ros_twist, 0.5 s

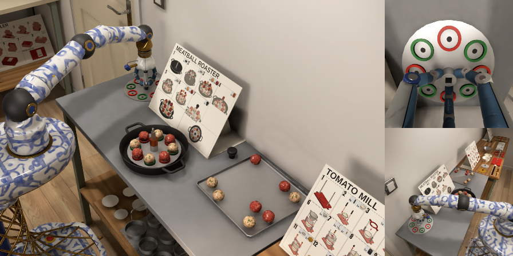R 668 211 26, -2 1 -100, 49 87 0, 24, tips 0 -20 145, 17 10 145, -17 10 145. Base. Camera -270 -1454 1235, 46 64 -61, 81 -58 0

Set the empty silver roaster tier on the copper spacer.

twist: {linear: {x: -0.010, y: -0.008, z: 0.160}, angular: {x: 0.00, y: 0.00, z: -0.01}}
gripper: {position: 0.008}
thumb: {thumb_x: 0.000, thumb_y: 0.002, thumb_z: -0.002}
index: {index_x: -0.003, index_y: -0.002, index_z: -0.004}
middle: {middle_x: 0.003, middle_y: -0.002, middle_z: -0.003}
cmd_vel: {linear: {x: 0.000, y: 0.000}, angular: {z: 0.000}}
